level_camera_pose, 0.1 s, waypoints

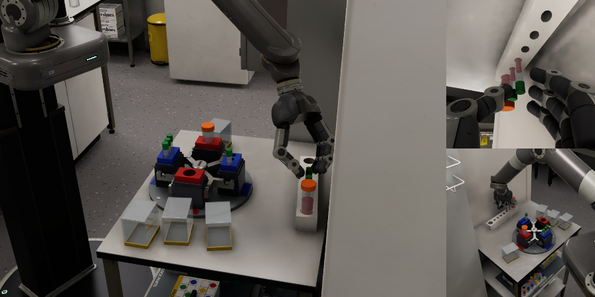R 182 679 1094, 21 83 -51, 96 -9 25, 24, tips 0 -25 175, 30 22 178, 0 23 178, -30 22 178. Base. Camera 1637, -1 50 87, 100 2 0
R546670523521583449596491525024t500500500i500500500m500500500r500500500 B500500500

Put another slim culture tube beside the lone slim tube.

R545671523521583449597491525023t500501500i500498500m500498500r500499500 B501500500
